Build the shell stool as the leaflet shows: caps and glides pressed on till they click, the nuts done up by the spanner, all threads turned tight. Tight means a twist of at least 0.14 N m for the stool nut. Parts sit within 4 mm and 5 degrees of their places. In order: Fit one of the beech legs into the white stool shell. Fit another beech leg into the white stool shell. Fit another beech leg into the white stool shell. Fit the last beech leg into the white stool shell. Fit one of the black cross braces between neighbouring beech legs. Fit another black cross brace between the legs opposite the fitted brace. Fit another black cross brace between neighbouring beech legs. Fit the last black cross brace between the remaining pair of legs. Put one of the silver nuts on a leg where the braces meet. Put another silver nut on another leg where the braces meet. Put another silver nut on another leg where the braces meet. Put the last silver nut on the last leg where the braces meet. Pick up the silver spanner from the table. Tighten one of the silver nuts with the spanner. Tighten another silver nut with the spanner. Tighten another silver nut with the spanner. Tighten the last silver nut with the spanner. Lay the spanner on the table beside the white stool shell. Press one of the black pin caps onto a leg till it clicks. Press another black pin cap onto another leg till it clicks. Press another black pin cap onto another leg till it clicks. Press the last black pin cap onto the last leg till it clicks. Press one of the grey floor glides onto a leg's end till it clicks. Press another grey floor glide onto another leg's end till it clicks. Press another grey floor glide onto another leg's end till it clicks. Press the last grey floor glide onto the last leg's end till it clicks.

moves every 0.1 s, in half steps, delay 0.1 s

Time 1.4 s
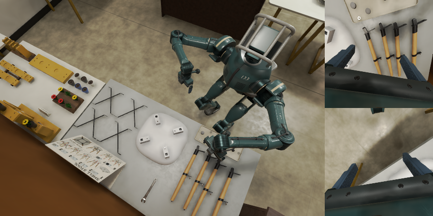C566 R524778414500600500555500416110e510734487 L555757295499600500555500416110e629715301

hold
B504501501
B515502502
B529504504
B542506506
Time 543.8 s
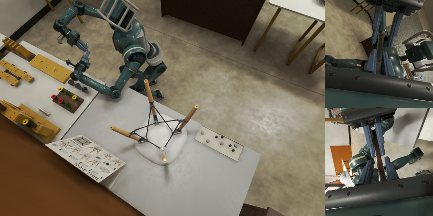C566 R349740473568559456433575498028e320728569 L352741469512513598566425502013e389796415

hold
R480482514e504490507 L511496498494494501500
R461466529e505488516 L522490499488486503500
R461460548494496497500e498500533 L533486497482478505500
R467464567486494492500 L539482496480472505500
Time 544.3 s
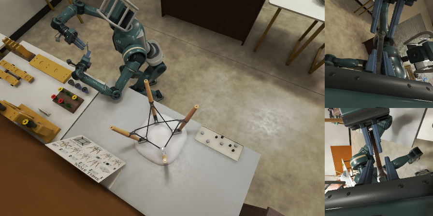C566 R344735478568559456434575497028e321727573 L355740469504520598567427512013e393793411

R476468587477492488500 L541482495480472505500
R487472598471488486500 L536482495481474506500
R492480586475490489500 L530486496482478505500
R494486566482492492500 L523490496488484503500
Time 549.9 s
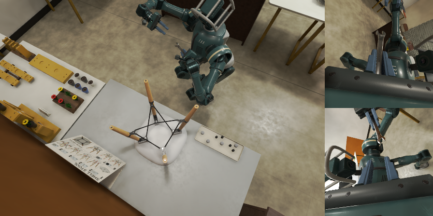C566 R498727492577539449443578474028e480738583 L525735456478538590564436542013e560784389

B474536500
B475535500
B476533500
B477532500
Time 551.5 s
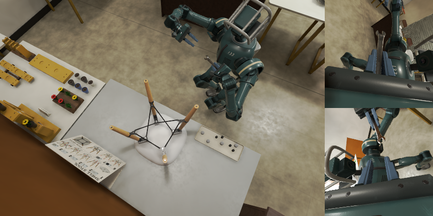C566 R542727464577539449443578474028e524737555 L569735428478538590564436542013e604784361

B498503500
B500502500
B502504500
B505507500
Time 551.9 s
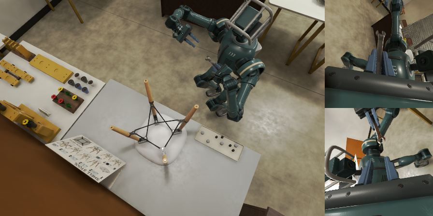C566 R543727463577539449443578474028e525737554 L570735427478538590564436542013e605784360

B508511500
B510516500
B511520500
B513523500
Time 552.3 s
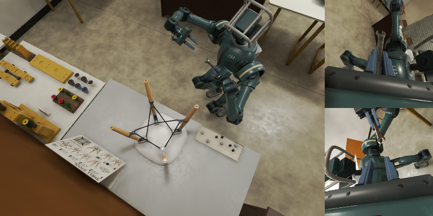C566 R542727455577539449443578474028e523738546 L568735419478538590564436542013e603784352

B516525500
B518528500
B519531500
B520533500
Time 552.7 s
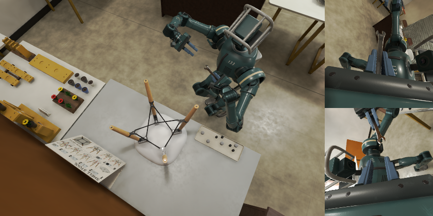C566 R539727441577539449443578474028e521738532 L566735405478538590564436542013e601784338

B522535500
B523536500
B523537500
B523538500
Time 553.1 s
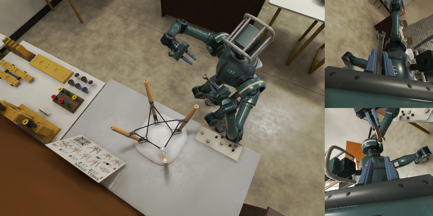C566 R535727422577539449443578474028e517737513 L562735386478538590564436542013e597784320

B523538500
B523537501
B523536501
B522535500
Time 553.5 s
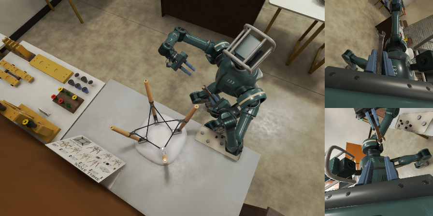C566 R532727403577539449443578474028e514737494 L559735367478538590564436542013e594784300

B521534500
B520532500
B518530500
B516527500
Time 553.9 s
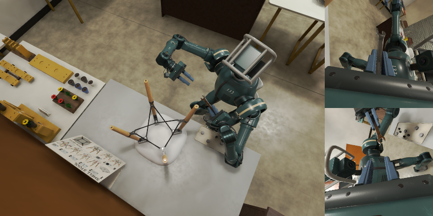C566 R529727386577539449443578474028e511737477 L556735350478538590564436542013e591784284

B515524500
B513521500
B511517500
B508513500
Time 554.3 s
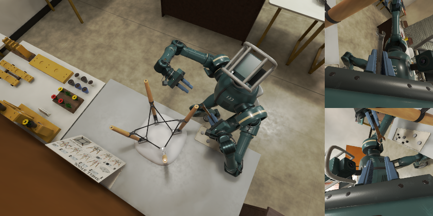C566 R527727375577539450443578474028e509737467 L554735339478538590564436542013e589784273

B506510500
B504506500
hold
hold
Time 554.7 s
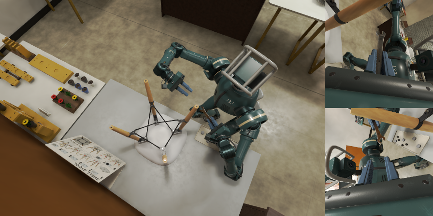C566 R526727372577539450443578474028e508737463 L553735336478538590564436542013e588784269

hold
hold
L498504497498498501500
L487526485490490499500
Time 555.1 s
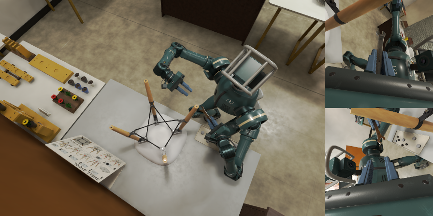C566 R526727372577539449443578474028e508737463 L553735336478538590564436543013e589784269

L473552469480480498500
L456578459471468498500
L441598453463460500500
L435608452460458502500
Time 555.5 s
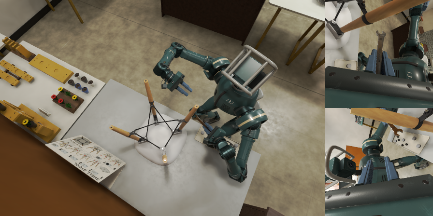C566 R526727372577539449443578474028e508738463 L543751328460555573550447568013e598786266

L436610449458458503500e543516494
L442610443457460506500e544520496
L452606440459464510500
L460592442465472511500
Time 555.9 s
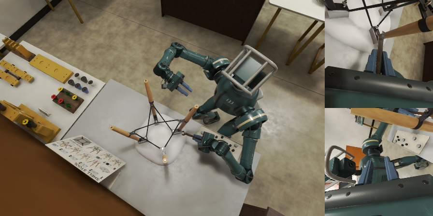C566 R526727372577539449443578474028e508738463 L531775316440570538528474592013e608790265

L462576450474480510500
L454550471485488506500
L447522489
L464506498498500501500
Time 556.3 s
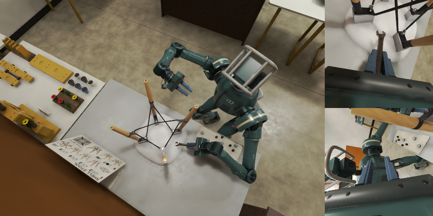C566 R526727372577539449443578474028e508738463 L520787309434571523519487597013e609793266

hold
hold
hold
hold
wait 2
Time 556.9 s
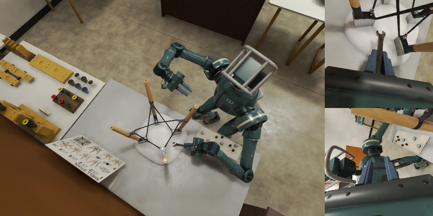C566 R526727372577539449443578474028e508738463 L519787308433571523520488597013e608794267

L502498499
hold
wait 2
L504496479500504500500
L507494459500510500500
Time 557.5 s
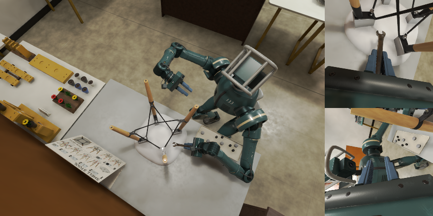C566 R526727372577539449443578474028e508738463 L519787308433571523520488597013e609793266

L499496459500510500500
L488498470500506500500
L472502484
L463506496
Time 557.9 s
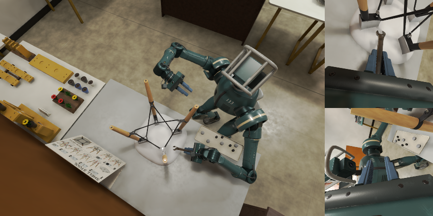C566 R526727372577539449443578474028e508738463 L518786300435571527526488596013e609792266

L473504502
L491500501
hold
hold
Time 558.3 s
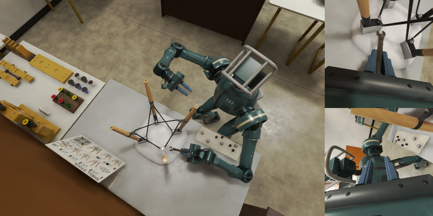C566 R526727372577539449443578474028e508738463 L514787300435571527526488596013e606793267

L489496502499502503500
L478492501498504504500
L473496502
L476500502
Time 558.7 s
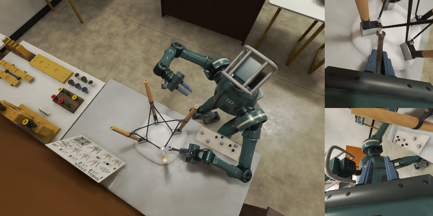C566 R526727372577539449443578474028e508738463 L510786300434570527528489595013e603793267

L487502501
hold
hold
L490500474498534501500e498480492
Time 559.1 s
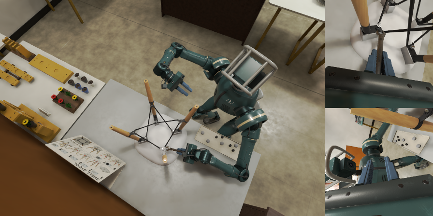C566 R526727372577539449443578474028e508738463 L508786300434570527528489595013e601793268

L476500449498566501500
L466498448500568500500
L463502468500554500500
L472502484498534501500
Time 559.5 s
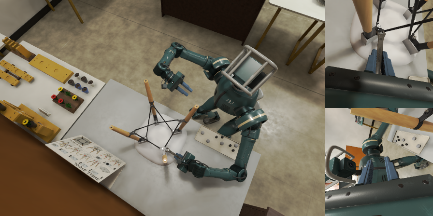C566 R526727372577539449443578474028e508738463 L502786291451571551564489576013e590787269

L485502495498514501500
hold
hold
hold
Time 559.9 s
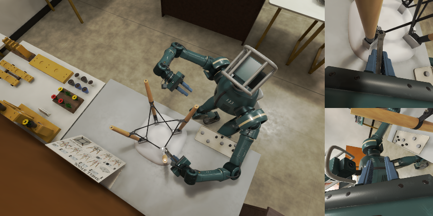C566 R526727372577539449443578474028e508738463 L499786290457571555572490569013e587785271

L497500499
L497500502500498500500
L500500507500492500500
L506500510500486500500
L511500515502476499500
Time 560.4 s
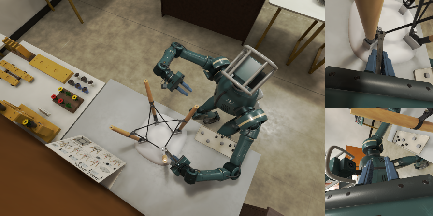C566 R526727372577539449443578474028e508738463 L499787291455571553569490572013e589786270

L514502520503468501500
L510500522501468502500
L505498520500474500500
L500500512502484499500
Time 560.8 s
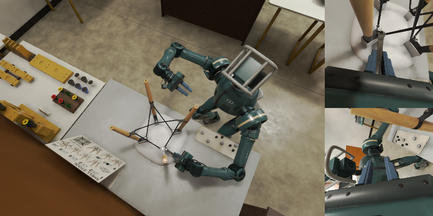C566 R526727372577539449443578474028e508738463 L501787295443571542551490585013e596789268

L496500505
L491498496502508499500
L489500488500518500500
L488500484498526501500
